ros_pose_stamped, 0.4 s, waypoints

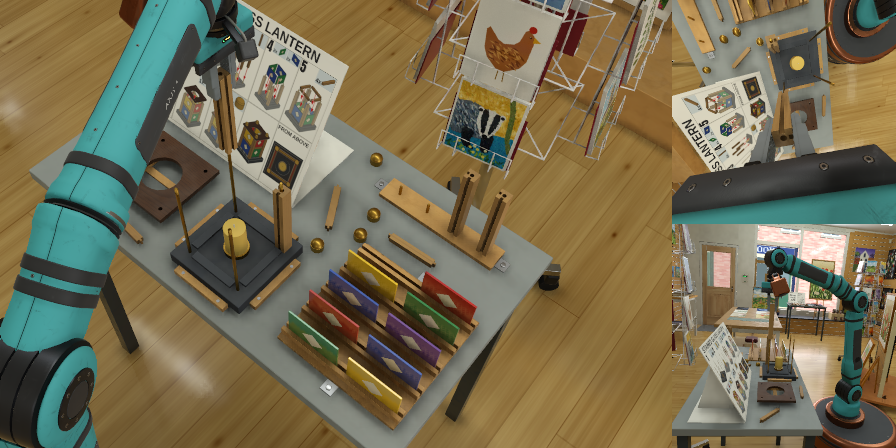R 622 216 347, 0 0 -100, -100 2 0, 21. Camera 78 -397 1172, 46 32 -83, 62 -78 4
pose: {position: {x: 0.6220, y: 0.2155, z: 0.3466}, orientation: {x: 0.701, y: -0.713, z: 0.000, w: 0.000}}
gripper: {position: 0.0215}

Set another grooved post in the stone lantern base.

pose: {position: {x: 0.6215, y: 0.2154, z: 0.2195}, orientation: {x: 0.701, y: -0.713, z: 0.001, w: -0.001}}
gripper: {position: 0.0005}
